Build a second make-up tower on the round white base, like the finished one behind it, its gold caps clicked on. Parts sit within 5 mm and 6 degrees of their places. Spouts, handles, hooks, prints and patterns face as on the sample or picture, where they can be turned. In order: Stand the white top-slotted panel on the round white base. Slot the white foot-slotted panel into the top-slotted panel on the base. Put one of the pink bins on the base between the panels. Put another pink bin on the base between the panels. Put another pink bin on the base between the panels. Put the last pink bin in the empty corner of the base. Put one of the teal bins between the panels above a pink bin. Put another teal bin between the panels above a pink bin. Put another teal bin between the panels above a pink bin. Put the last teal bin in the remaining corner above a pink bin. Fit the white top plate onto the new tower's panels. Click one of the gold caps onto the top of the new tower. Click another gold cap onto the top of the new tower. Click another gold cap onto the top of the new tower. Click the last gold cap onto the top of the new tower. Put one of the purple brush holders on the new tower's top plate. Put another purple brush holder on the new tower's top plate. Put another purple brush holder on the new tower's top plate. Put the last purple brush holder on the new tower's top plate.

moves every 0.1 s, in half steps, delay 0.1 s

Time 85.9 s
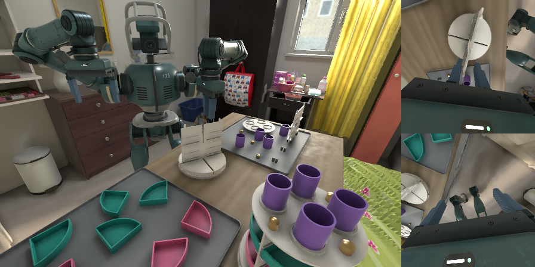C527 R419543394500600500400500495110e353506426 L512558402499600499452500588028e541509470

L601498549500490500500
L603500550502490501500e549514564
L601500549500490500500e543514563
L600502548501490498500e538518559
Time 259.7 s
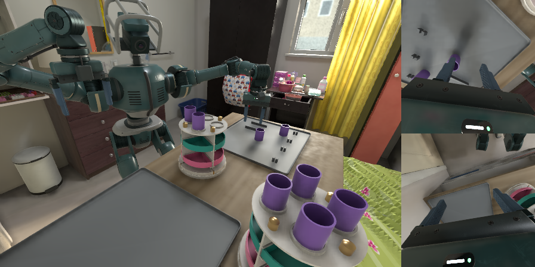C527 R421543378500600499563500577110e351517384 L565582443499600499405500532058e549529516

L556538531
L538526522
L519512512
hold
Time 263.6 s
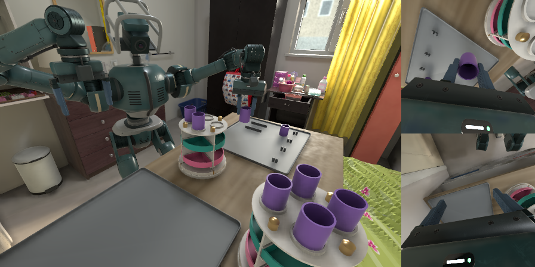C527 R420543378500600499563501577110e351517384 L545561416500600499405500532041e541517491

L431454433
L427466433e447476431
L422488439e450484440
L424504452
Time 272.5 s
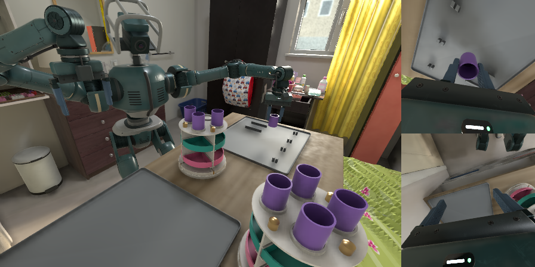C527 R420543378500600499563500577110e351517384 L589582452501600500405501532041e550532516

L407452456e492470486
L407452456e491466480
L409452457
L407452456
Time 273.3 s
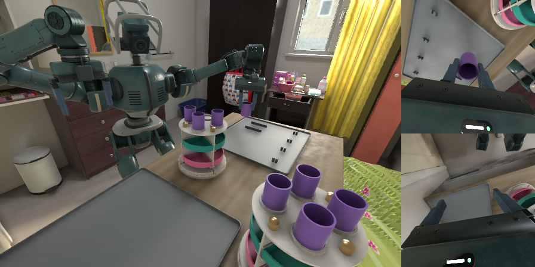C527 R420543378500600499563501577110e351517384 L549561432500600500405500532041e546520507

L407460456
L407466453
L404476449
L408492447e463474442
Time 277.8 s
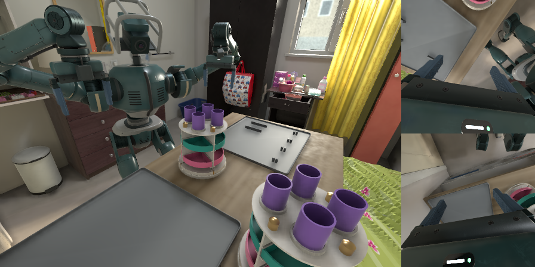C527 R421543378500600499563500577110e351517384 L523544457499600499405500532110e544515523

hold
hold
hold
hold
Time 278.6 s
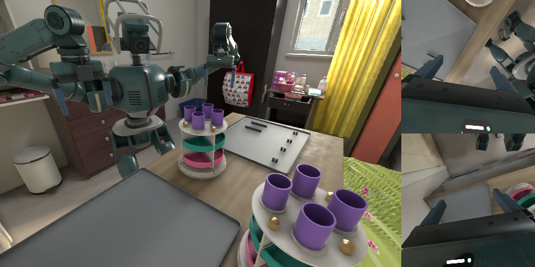C527 R420543378500600499563500577110e351517384 L523544458499600499405500532110e544516525

done
